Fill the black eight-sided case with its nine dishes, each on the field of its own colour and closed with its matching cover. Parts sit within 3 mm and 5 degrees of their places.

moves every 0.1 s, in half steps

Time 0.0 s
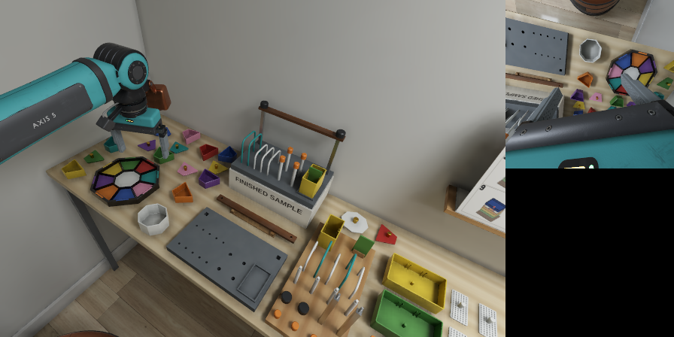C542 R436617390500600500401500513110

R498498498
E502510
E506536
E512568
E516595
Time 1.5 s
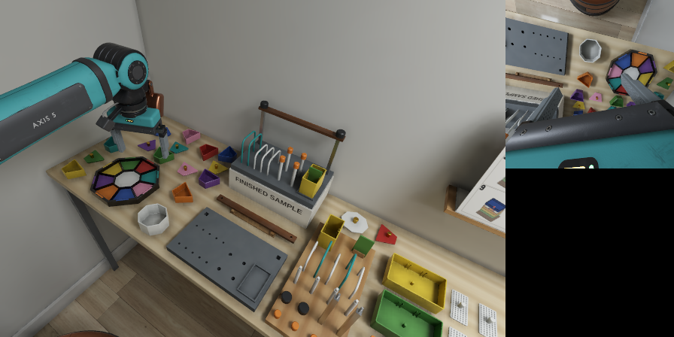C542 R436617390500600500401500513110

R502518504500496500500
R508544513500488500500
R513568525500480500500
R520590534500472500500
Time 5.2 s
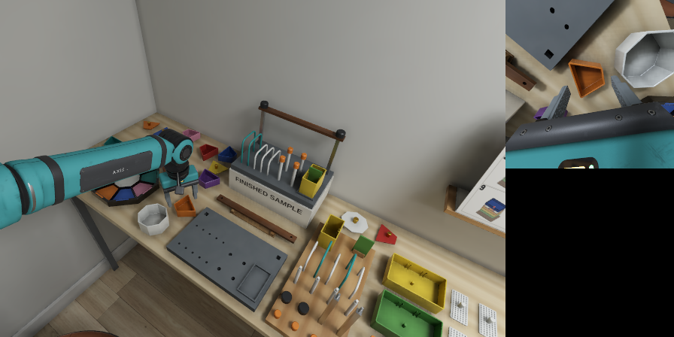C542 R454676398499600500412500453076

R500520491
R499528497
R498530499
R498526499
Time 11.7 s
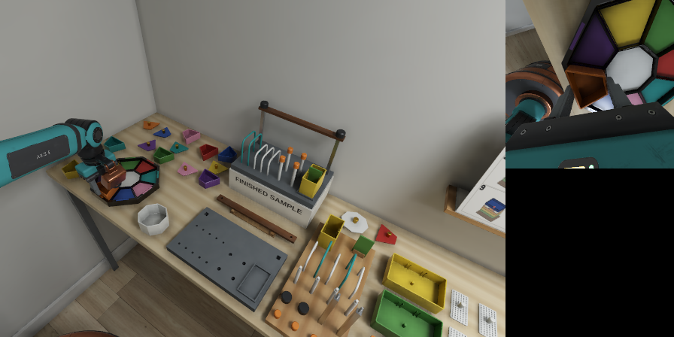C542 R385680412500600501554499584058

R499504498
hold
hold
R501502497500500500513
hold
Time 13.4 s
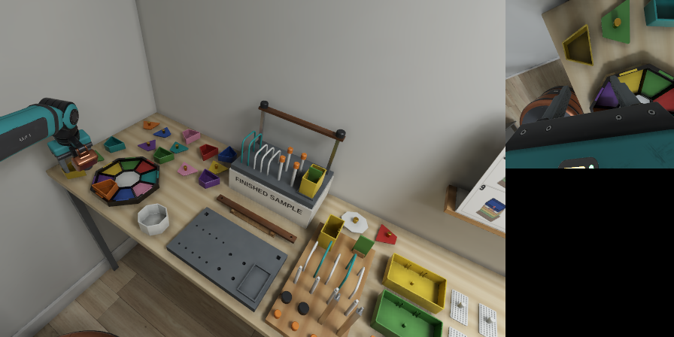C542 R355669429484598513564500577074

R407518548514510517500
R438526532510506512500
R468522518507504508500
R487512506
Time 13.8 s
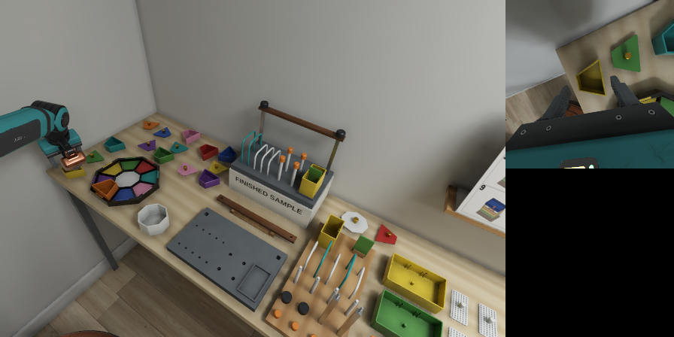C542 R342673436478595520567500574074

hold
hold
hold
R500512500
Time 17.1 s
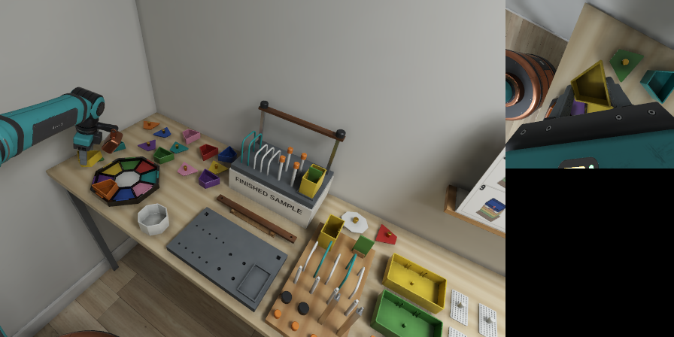C542 R361668438470595494480500598058

R578498502500398500500
R579498501500400500500
R573498503500408500500
R564498504500418500500
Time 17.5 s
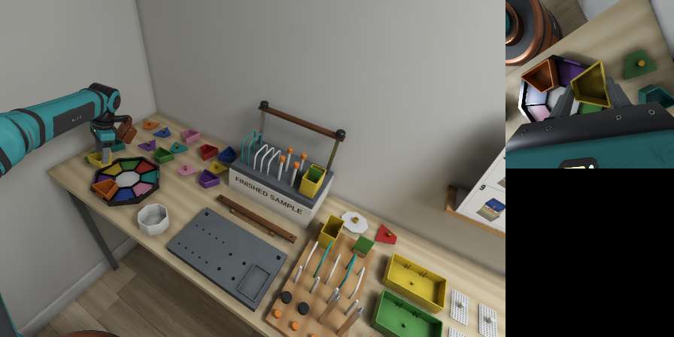C542 R374668438478595479430500572058

R546496502500442500500
R527498500500464500500
R513498497500482500500
R506498498
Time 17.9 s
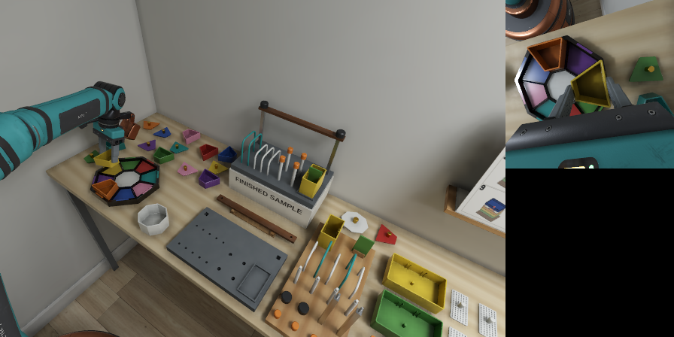C542 R379668439483595474416500555058

hold
hold
hold
R499506498
R499516498
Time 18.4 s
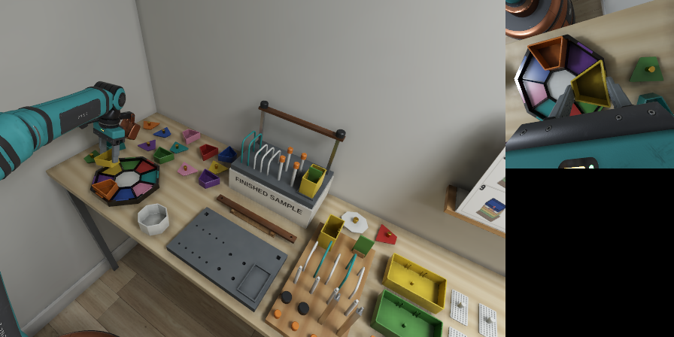C542 R379669439483595474416500554058

R499526498
R499530498
R499532498
R499532498
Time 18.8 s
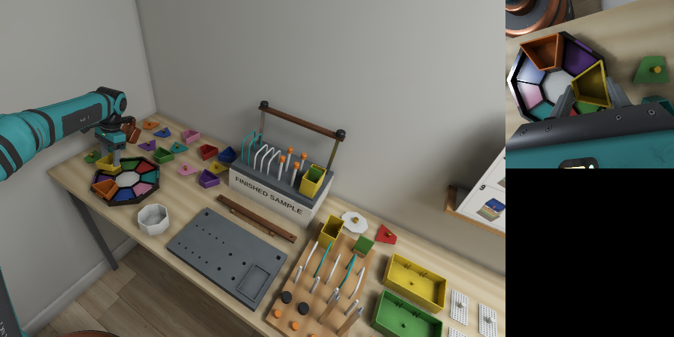C542 R379674439483595474416500554058

R499528498
R501522497
R501516497
R502514499
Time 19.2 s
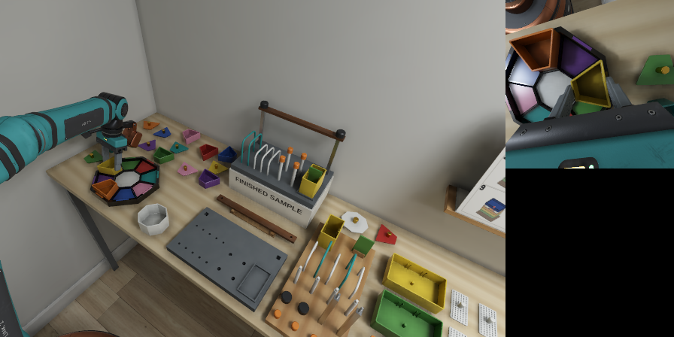C542 R379678439483595474416500554058

R500508500
R499504498
hold
R499500498498500501500
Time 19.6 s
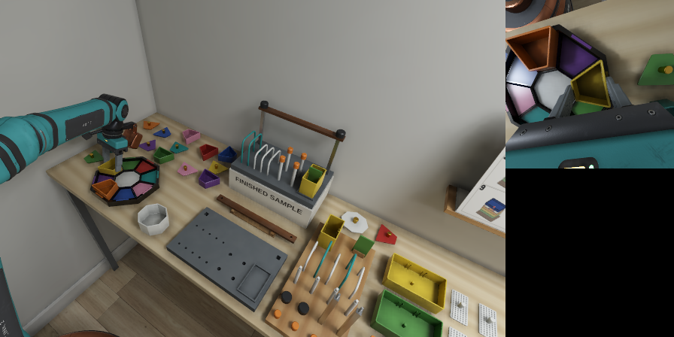C542 R379680439484595474416500554058

hold
hold
R501502497500500500500
hold
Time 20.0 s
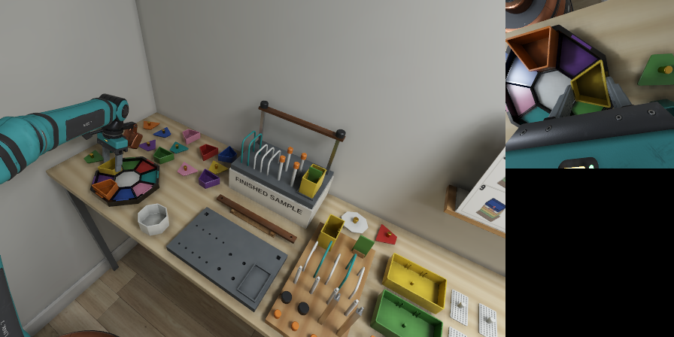C542 R379680439483595474416500554058

hold
R501502497500500500513
hold
hold
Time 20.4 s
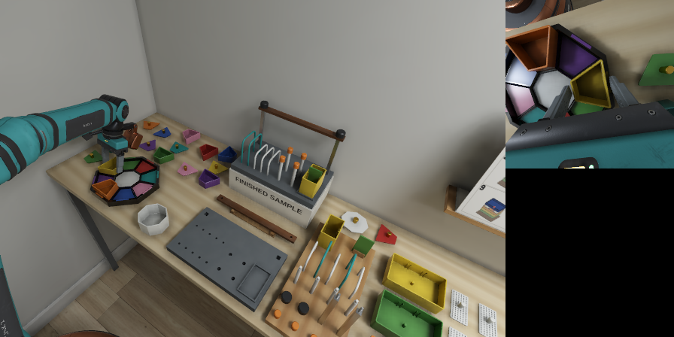C542 R379680439483595474416500554071

R499496498
R503490501
R507480507502500499500
R524458522508502495500
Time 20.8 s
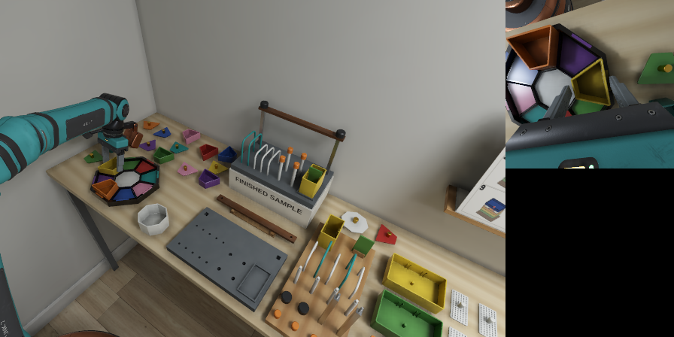C542 R380679440484595474416500554071

R545430547517504489500
R570418571525506484500
R590430592532506479500
R601454603536506475500
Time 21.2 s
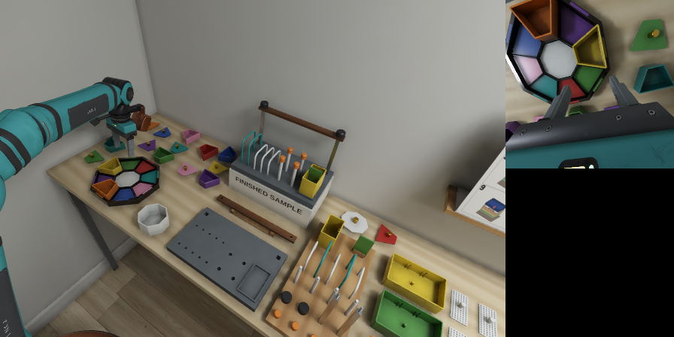C542 R392667452492599489418500557071

R607476609538508474500
R610488611539508472503
R609496611538508470500
R609496611537508470500
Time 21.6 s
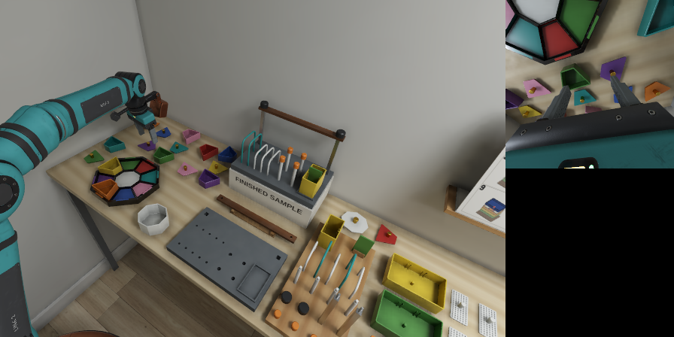C542 R410665471508599510421500561074

R609496611537508469500
R611498611538508471500
R610498612537508470500
R604510606536508471500
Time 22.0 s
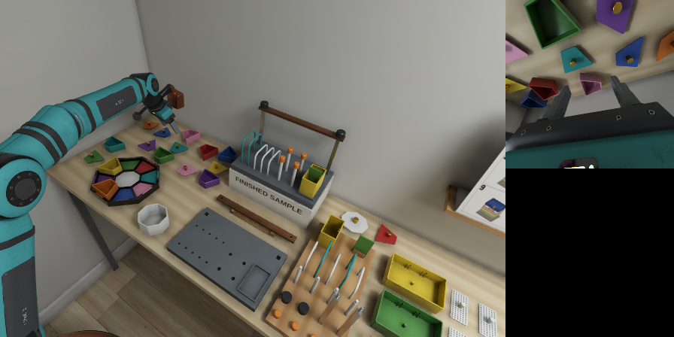C542 R429665490525592529424500565074

R595530595532508473500
R574542574526506478500
R548540548518502484500
R526526525
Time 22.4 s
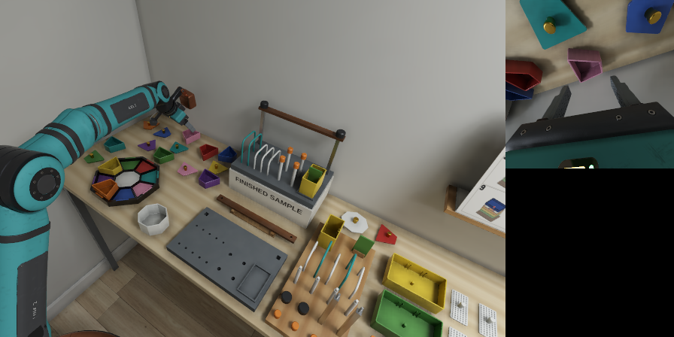C542 R441671502536584540426500567074

hold
R503504503
R500500500501502499500
hold
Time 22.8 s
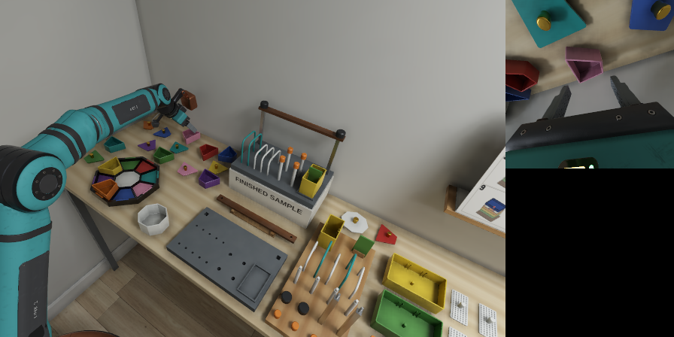C542 R442673503538583541426500567074

hold
hold
R499510499
R499522499
R499536499
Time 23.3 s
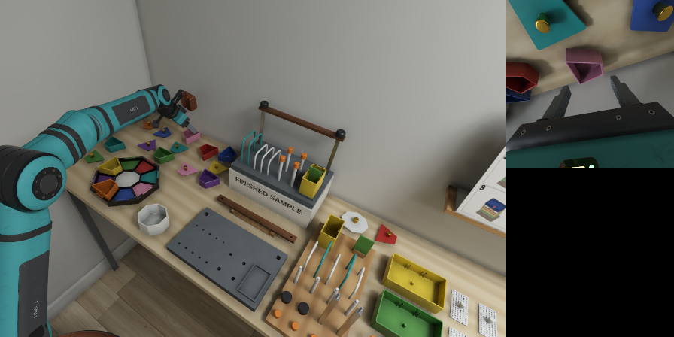C542 R442674503538583541426500568074

R499538499
R499534499
R499526499
R499518499
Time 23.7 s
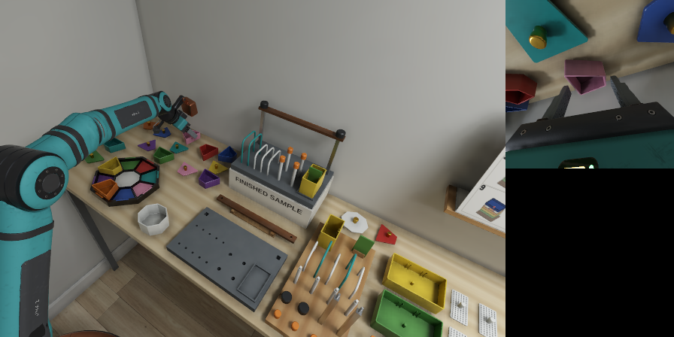C542 R442681503538583541426500568074

hold
R499502499
hold
R499498499500500500460
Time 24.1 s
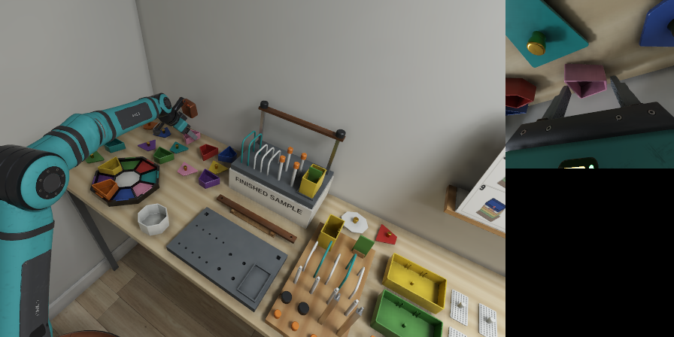C542 R441682503538583541426500568074

R500498497500500500460
R500496497500500500460
R500496497500500500490
R500496500500500500490
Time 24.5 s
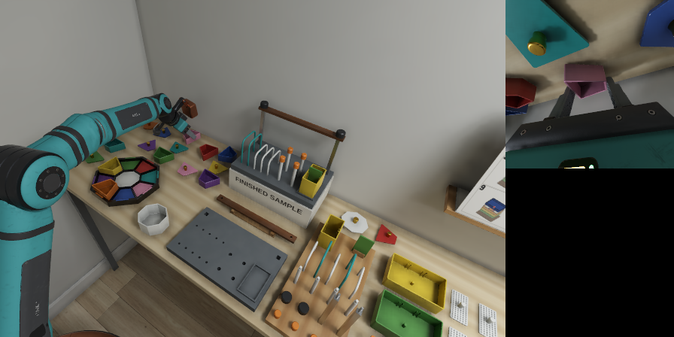C542 R442682503538583541426500567058

R500496500500500500490
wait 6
R497496497
hold
hold
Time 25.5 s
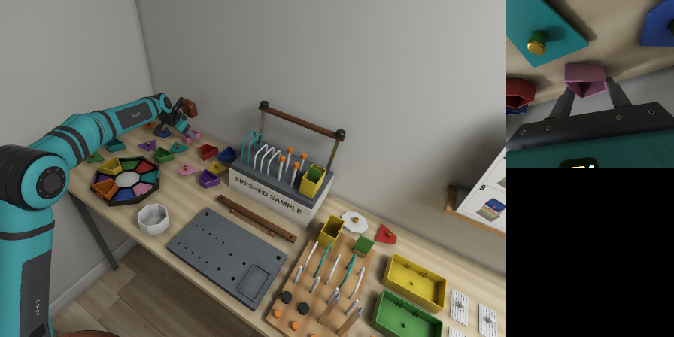C542 R441682503538583541426500567058

hold
R496486493
R492470480500498500500
R481438450
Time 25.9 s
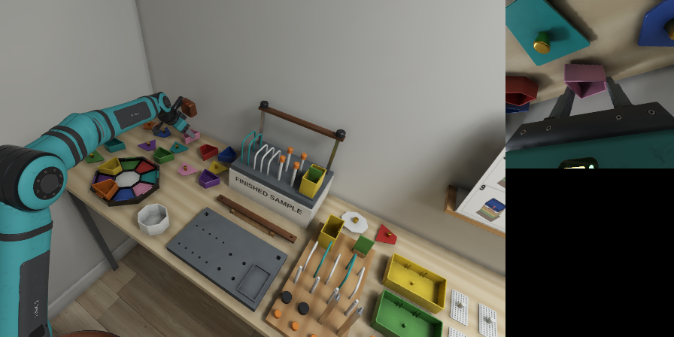C542 R441680502538583541426500567058

R471414418500496500500
R461410387500494500500
R454426367500492500500
R450454358500492500500
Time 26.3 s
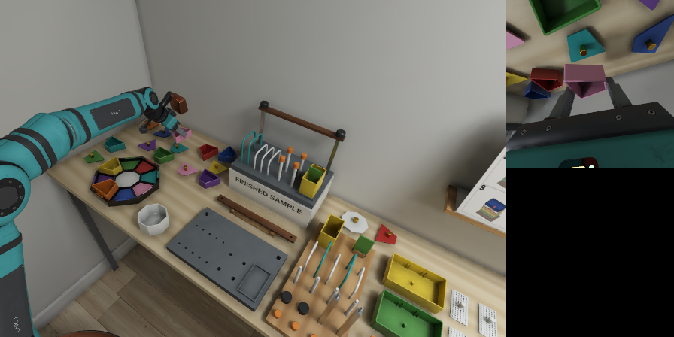C542 R434666483536583543423500564058

R448478353500492500500
R447492352498492501500
R449498351498492501500
R449498352498492501500
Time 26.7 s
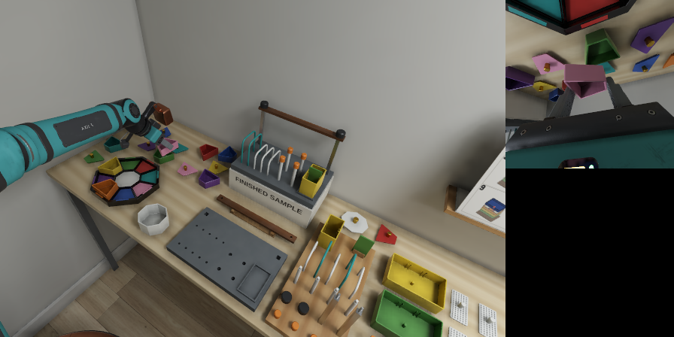C542 R426665458534583545420500561058

R449498352498492501500
R448498351498492501500
R450498353498492501500
R454500363500494500500
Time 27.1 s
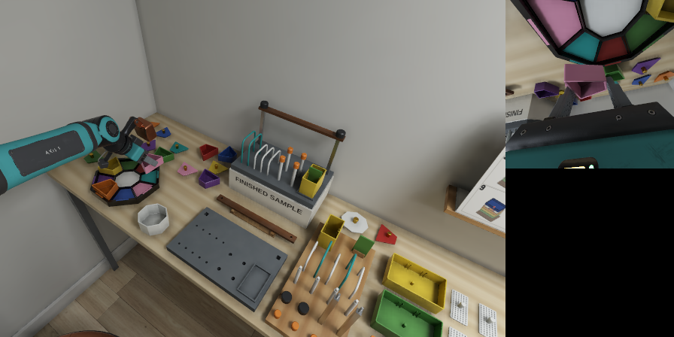C542 R417665433532583546418500557058

R459502382500494500500
R471510415
R482514447
R492514477
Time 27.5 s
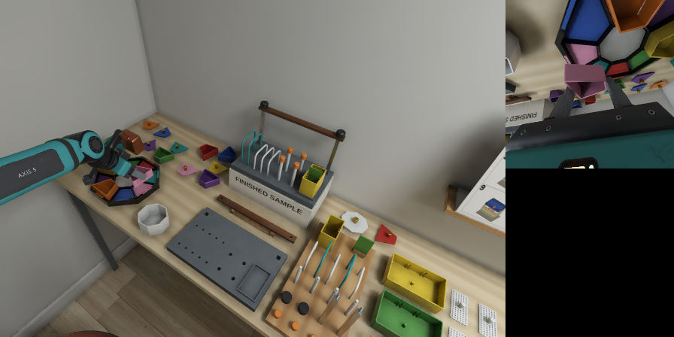C542 R412667419531583547416500555058

R496506491
hold
hold
hold
R501506497
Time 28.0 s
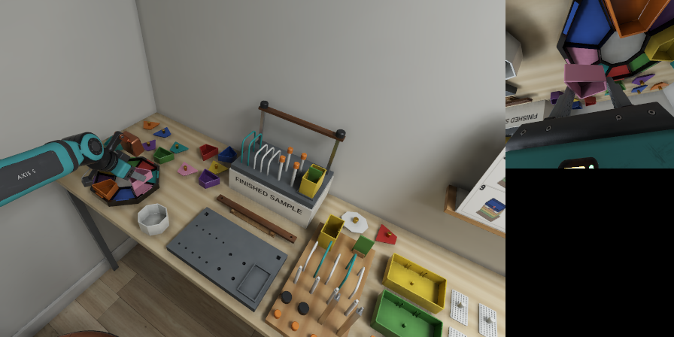C542 R412667419531583547416500555058

R502516499499498498500
R502526499
R502532499
R499532498
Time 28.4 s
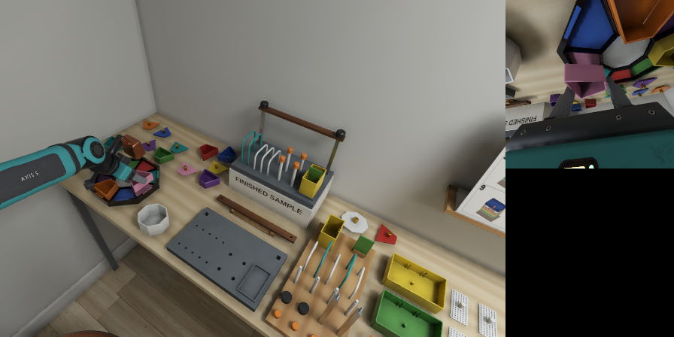C542 R412672419531583546416501554058

R501530497
R499526498
R499522498
R499518498
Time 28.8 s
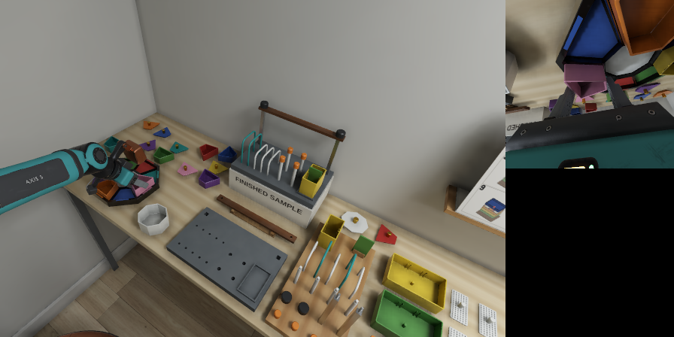C542 R412677419531583546416501554058

R501514497
R501508497
R501504497
hold
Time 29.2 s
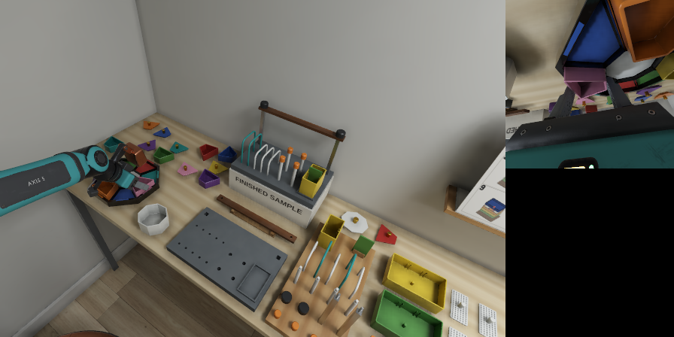C542 R412679419531583547416501554058

hold
R499500498500500500513
hold
hold
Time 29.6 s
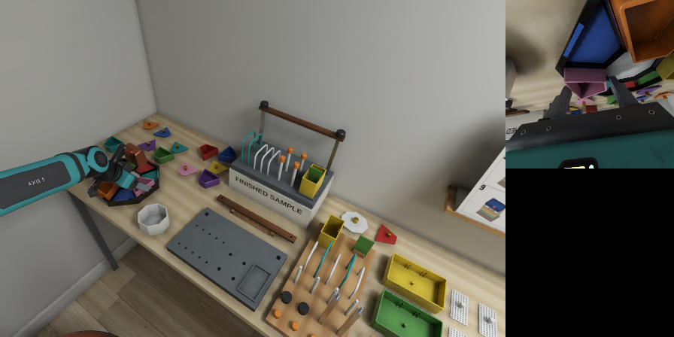C542 R412679419531583547416500554071

hold
R500490500
R500478500
R507464500498506501500
R519450500496516505500
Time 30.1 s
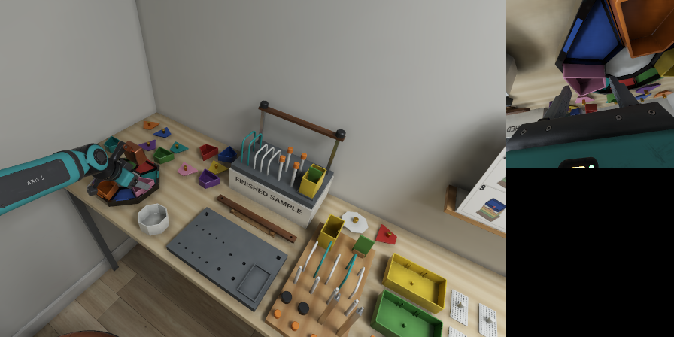C542 R412677419531583546416501555071

R544452502491536508500
R574470505486560515500
R599488509482582522487
R617498511479598530500
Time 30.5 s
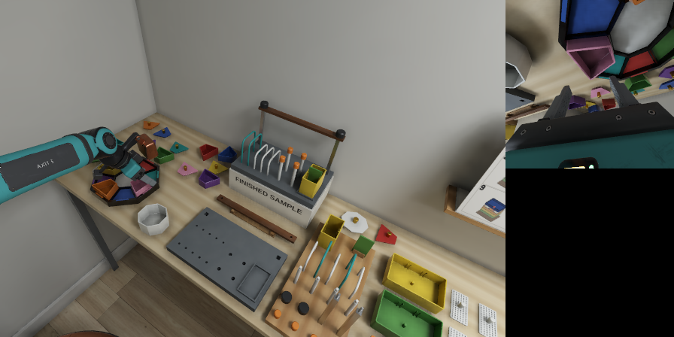C542 R423671420535588530436499577068

R623502514482606534477
R626502516486610538500
R624502518493612538488
R625500520499612539500
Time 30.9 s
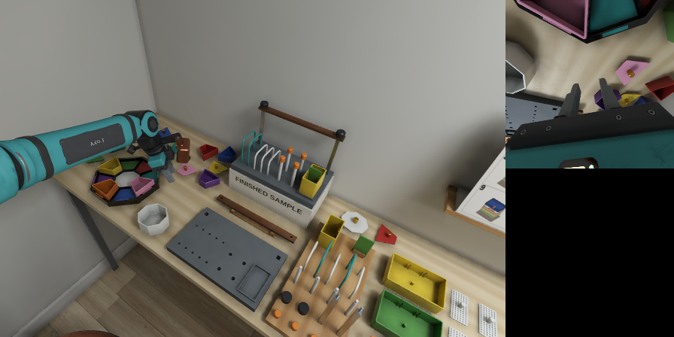C542 R444671423524597503494499600033

R617500523504606536487
R605500522508596533500
R582504519509576525500
R554512513509550516500
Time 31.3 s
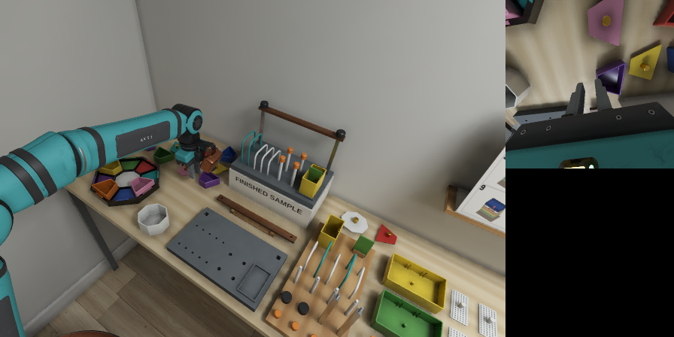C542 R462672427504600498550500586020

R529514506504526507500
R511508502502512503500
hold
hold
